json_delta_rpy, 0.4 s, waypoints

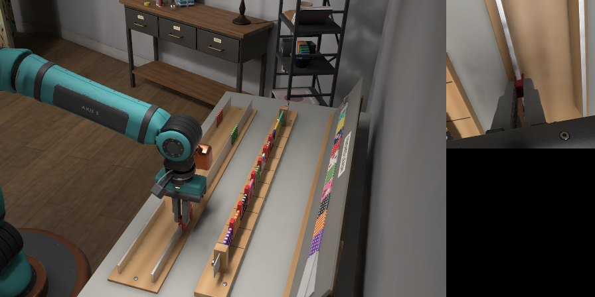R 613 224 46, 0 0 -100, -95 -33 0, 9. Camera 1203 -444 799, -49 69 -53, 81 59 2

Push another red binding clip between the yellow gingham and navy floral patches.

{"arm": {"position": {"x": -0.2, "y": 17.2, "z": 73.3}, "rotation": {"roll": 0.1, "pitch": 0.0, "yaw": 0.0}, "grip": 0.06}}
